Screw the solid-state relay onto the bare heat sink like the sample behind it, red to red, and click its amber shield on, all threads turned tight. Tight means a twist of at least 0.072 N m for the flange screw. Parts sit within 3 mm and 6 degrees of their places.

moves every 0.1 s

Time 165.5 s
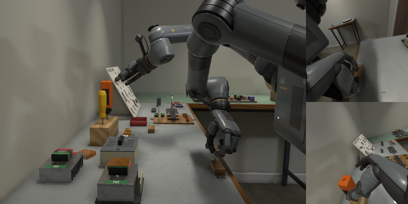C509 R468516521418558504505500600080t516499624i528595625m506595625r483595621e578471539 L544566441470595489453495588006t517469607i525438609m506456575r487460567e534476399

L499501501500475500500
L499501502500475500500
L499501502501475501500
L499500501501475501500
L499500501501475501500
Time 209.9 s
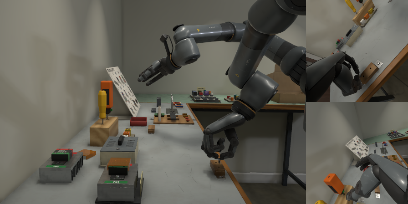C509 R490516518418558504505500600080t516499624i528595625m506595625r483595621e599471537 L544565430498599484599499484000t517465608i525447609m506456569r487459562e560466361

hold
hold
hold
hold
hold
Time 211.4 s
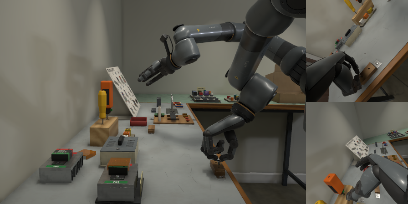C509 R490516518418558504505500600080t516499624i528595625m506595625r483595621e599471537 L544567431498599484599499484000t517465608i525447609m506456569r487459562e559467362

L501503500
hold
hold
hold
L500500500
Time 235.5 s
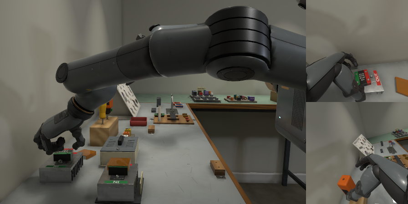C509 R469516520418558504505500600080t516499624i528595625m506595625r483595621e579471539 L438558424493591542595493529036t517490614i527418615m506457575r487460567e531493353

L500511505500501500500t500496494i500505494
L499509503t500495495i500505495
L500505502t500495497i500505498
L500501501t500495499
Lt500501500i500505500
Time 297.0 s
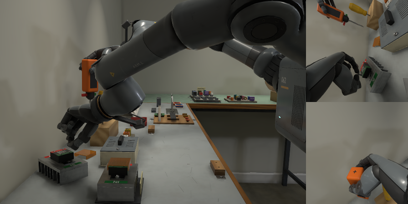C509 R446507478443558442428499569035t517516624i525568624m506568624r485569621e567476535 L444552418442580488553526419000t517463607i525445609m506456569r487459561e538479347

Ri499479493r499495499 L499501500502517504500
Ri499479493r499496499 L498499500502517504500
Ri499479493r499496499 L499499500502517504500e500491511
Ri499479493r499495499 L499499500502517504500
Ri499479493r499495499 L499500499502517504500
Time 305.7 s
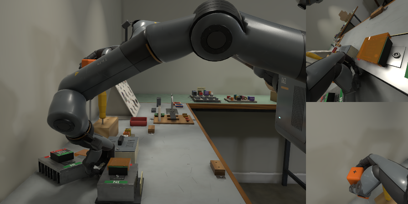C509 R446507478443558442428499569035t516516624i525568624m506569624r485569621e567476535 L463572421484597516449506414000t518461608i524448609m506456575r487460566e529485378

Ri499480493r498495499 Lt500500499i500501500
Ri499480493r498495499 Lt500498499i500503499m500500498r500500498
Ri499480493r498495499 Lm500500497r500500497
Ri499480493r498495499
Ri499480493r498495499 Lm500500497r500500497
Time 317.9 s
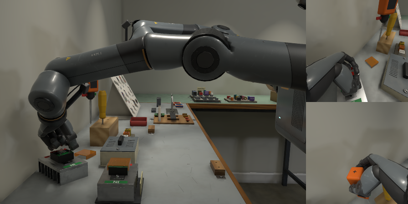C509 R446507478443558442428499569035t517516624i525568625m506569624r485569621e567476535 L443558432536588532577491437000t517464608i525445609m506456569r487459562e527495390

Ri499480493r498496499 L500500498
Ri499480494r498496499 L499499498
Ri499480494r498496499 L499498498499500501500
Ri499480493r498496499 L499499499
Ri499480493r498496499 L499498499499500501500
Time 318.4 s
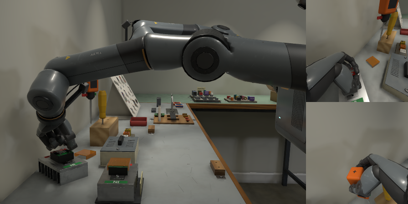C509 R446507478443558442428499569035t517516624i525568625m506569624r485569621e567476535 L442558432535588531577491437000t517464608i525445609m506456569r487459562e527496390

Ri499480493r498496499 L500499498498500501500
Ri499480493r498496499 L499498498498500502500t501498499
Ri499480493r498496499 Lt500498499i500501499
Ri499480493r498496499 L499499499499500501500
Ri499480493r498496499
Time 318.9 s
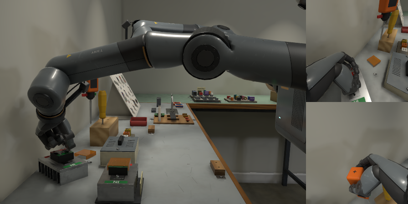C509 R446507478443558442428499569035t517516624i525568625m506569624r485569621e567476535 L441558431533590528577491437000t517461606i524448608m506456569r487459562e527495390

Ri499480493r498496499 Lt500499500
Ri499480493r498496499
Ri499480493r498496499
Ri499480493r498496499 Li500501500
Ri499480493r498496499
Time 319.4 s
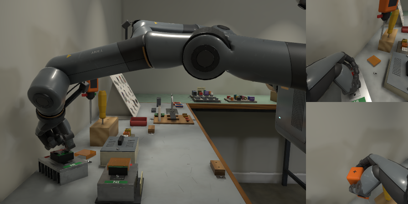C509 R446507478443558442428499569035t517516624i525568625m506569624r485569621e567476535 L441558431533590528577491437000t517461607i524448608m506456569r487459562e527495390

Ri499480493r498496499
Ri499480493r498496499
Ri499480493r498496499
Ri499480494r498496499 L504497504500502502500t501500500i500499500m500500501
Ri499480494r498496499 L509495510499505503500t500504501i500495501m500500504r500501502
Ri499480493r498496499 L512496515498509505500t500507501i501492501m500500506r500501505
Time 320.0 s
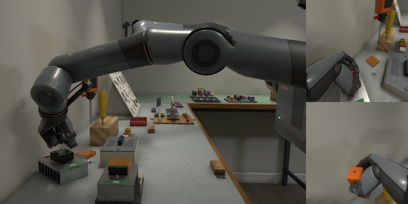C509 R446507478443558442428499569035t517516624i525568625m506569624r485569621e567476535 L443557433532591526575492435000t518462607i525447608m506456570r487459562e528492390

Ri499480493r498496499 L512500518498512507500i501492501
Ri499480493r498496499 L512504519498513509500t500505500m500500503
Ri499480493r498496499 L512506519499514509500t500502500
Ri499480493r498496499 L512511519500515508500
Ri499480493r498496499 L511518519500515507500
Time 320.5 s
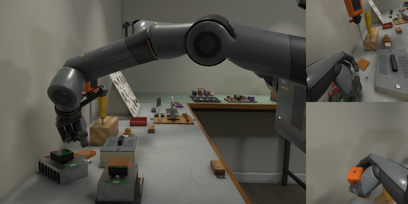C509 R446507478443558442428499569035t517516624i525568625m506569624r485569621e567476535 L449560443523596516557500418004t517468607i525439609m506456575r487460567e529489394

Ri499480493r498496499 L508522515500512505500
Ri499480493r498496499 L504520509501508503500
Ri499480493r498496499 L502516504501504501500
Ri499480493r498496499 L500513500
Ri499480493r498496499 L500508499
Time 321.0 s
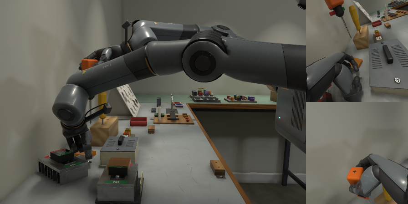C509 R446507478443558442428499569035t517516624i525568625m506569624r485569621e567476535 L450570447520597514545503411004t517468608i525439609m506456575r487460567e528497396

Ri499480493r498496499
Ri499480493r498496499
Ri499480493r498496499
Ri499480494r498496499
Ri499480494r498496499
Ri499480493r498496499
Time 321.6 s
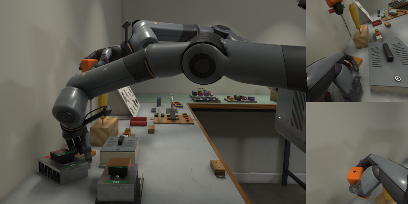C509 R446507478443558442428499569035t517516624i525568625m506569624r485569621e567476535 L450571447520597514546503411004t517468608i525439609m506456575r487460567e528497396

Ri499480493r498496499
Ri499480493r498496499
Ri499480493r498496499 L500502500
Ri499480493r498496499 L498505499
Ri499480493r498496499 L498506499
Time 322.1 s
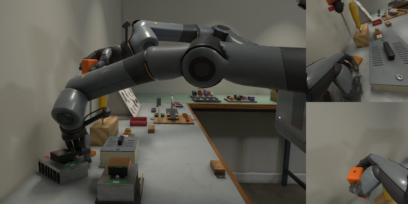C509 R446507478443558442428499569035t517516624i525568625m506569624r485569621e567476535 L450573447520597514546503411004t517468608i525439609m506456575r487460567e528499396

Ri499480493r498497499 L499505499
Ri499480493r498497499 L500504499
Ri499480493r498497499 L500505499
Ri499480493r498497500
Ri499480493r498497500
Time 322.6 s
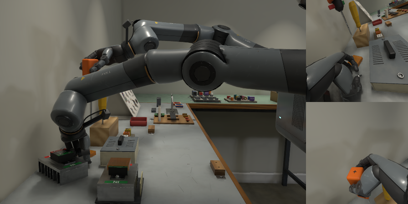C509 R446506478443558442428499569035t516516624i525568625m506569624r485570621e567476535 L449573447520597515546504411004t517468608i525439609m506456575r487460567e528501396

Ri499480493r498497500
Ri499480494r498496499
Ri499480494r498495499
Ri499480493r498496499
Ri499480493r498496499
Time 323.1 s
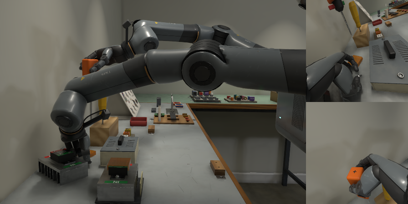C509 R446506478443558442428499569035t516516624i525568625m506569624r485569621e567476535 L449573447520597515545504411004t517468608i525439609m506456575r487460567e528501396

Ri499480493r498496499
Ri499480493r498496499 Li500499501
Ri499480493r498496499 L500503499
Ri499480493r498496499 L500500499
Ri499480493r498496499 L500499499
Ri499480493r498496499
Ri499480494r498496499
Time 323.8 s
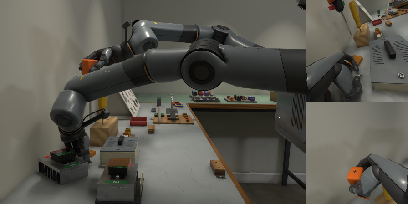C509 R446507478443558442428499569035t516516624i525568625m506569624r485569621e567476535 L449573447520597514546504411005t517468608i525438609m506456575r487460567e528501396

Ri499480494r498496499
Ri499480493r498496499
Ri499480493r498496499
Ri499480493r498496499
Ri499480493r498496499 L503499501i500501499
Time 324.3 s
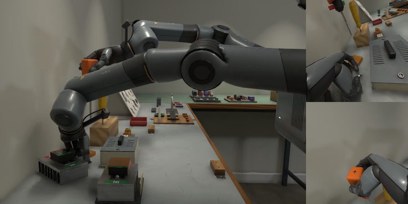C509 R446507478443558442428499569035t516516624i525568625m506569624r485569621e567476535 L449573447520597514546503411005t517468608i525438609m506456575r487460567e528501396

Ri499480493r498496499 L506499502
Ri499480493r498496499 L508499502
Ri499480493r498496499 L508499501
Ri499480493r498496499 L506501501
Ri499480493r498496499 L502502501
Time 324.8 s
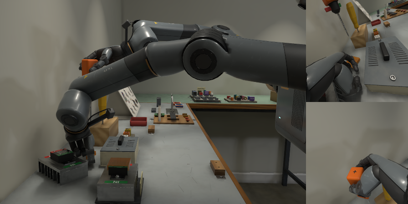C509 R446507478443558442428499569035t516516624i525568625m506569624r485569621e567476535 L452573448520597514546503411004t517468608i525439609m506456575r487460567e528495395

Ri499480493r498496499 L500503500
Ri499480493r498496499 L500503500
Ri499480493r498496499
Ri499480493r498496499
Ri499480493r498496499
Ri499480493r498496499
Ri499480493r498496499
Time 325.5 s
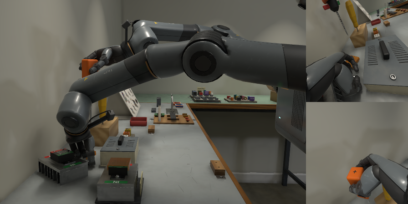C509 R446507478443558442428499569035t516516624i525568625m506569624r485569621e567476535 L452574448520597514546503411004t517468608i525439609m506456575r487460567e528496396

Ri499480494r498496499 L499500499
Ri499480494r498496499 L498500498
Ri499480493r498496499 L497500498
Ri499480493r498496499 L496499499
Ri499480493r498496499 L496500499
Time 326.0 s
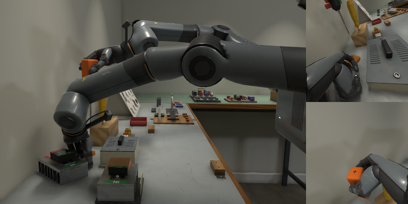C509 R446507478443558442428499569035t516516624i525568625m506569624r485569621e567476535 L451574447520597514546503411004t517468608i525439609m506456575r487460567e528499396

Rt505541487i499480493r498496499 L496499499
Ri499480493r498496499 L497499499
Ri499480493r498496499 L499500499
Ri499480493r498496499
Ri499480493r498496499
Ri499480493r498496499 L500499500
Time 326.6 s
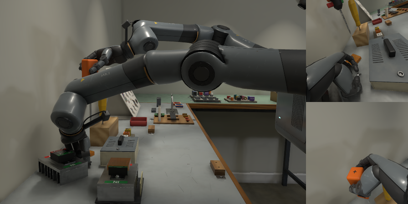C509 R446507478443558442428499569035t516516624i525568625m506569624r485569621e567476535 L449574447520597514546503411004t517468608i525439609m506456575r487460567e528501396

Ri499480493r498496499
Ri499480493r498497499
Ri499480493r498497499
Ri499480493r498497499
Ri499480493r498497500 L500500499
Rt506541487i499480493r497497500
Ri499480493r498497500 L500501499
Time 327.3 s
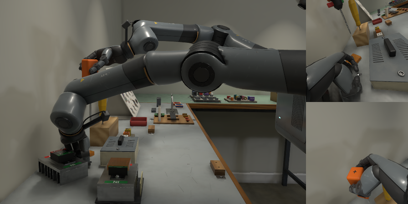C509 R446507478443558442428499569035t516516624i525568625m506569624r485570621e567476535 L449575447520597514546503411004t517468608i525439609m506456575r487460567e528502396

Ri499480493r498496499
Ri499480493r498496499
Ri499480493r498496499
Ri499480493r498496499
Ri499480493r498496499
Rt505541487i499480493r498496499
Ri499480493r498497499 Lt500496500i500504500
Ri499480494r498497499
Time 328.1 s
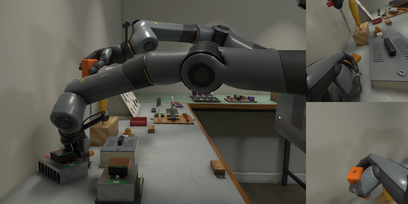C509 R446507478443558442428499569035t517516624i525568624m506569624r485569621e567476535 L449575446520597514546503411004t517468607i525439609m506456575r487460567e527502396

Ri499480494r498497500 Lt500496500i500504500
Ri499480493r498497500 Lt500497500i500505500
Rt504540487i499479493r498497500 Lt500497500
Ri499479493r498496499 Lt500497500i500505500
Ri499480493r498496499 Lt500496500i500504500
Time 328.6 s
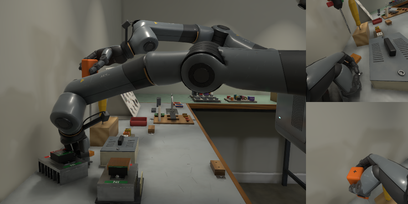C509 R446507478443558442428499569035t517517624i525568625m506569624r485569621e567476535 L449575446520597514546503411000t517463608i524447609m506456575r487460567e527502396

Ri499480493r498496499 Lt500496500
Ri499480493r498496499 Lt500496500
Ri499480493r498496499 Lt500499499i500502499m500500499r500500499
Ri499480493r498496499 Lt501498498i500503498m500500497r500500497
Ri499480494r498496499
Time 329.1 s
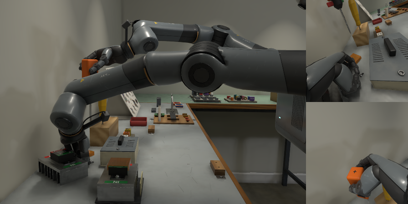C509 R446507478443558442428499569035t517516624i525568624m506569624r485569621e567476535 L449575446520597514546503411000t517460608i524449609m506456574r487460566e527502396

Ri499480494r498496499 Li500503499m500500497r500500497
Ri499480493r498496499 Lt500498499m500500497r500500498
Ri499480493r498496499 Lr500499498
Ri499480493r498496499 Lm500500498
Ri499480493r498496499 L500499500
Ri499480493r498496499 Lt500501500i500498499m500500501r500500501
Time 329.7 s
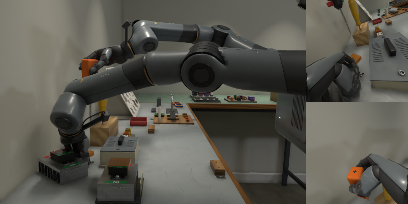C509 R446507478443558442428499569035t517516624i525568624m506569624r485569621e567476535 L449575446520597514546503411000t517460607i524450609m506456569r487459562e527502396

Ri499480494r498496499 L499499499t501506500i501492500m500500504r500501503
Ri499480494r498496499 Lt500508501i501490500m500500506r500501505
Ri499480494r498496499 Lt500507500r500500502
Ri499480493r498496499 Lm500500502r500500503
Ri499480493r498496499 L501500499i500498500
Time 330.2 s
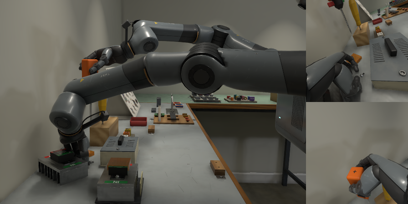C509 R446507478443558442428499569035t517517624i525569625m506569624r485569621e567476535 L449575446520597514546503411004t517468607i525440609m506456575r487459565e527503397

Ri499480493r498496499 L504500499r500501503
Ri499480493r498496499 L507500499
Ri499480493r498496499 L508499500r500500501
Ri499480494r498496499 L507499500r500500499
Ri499480494r498496499 L504499501
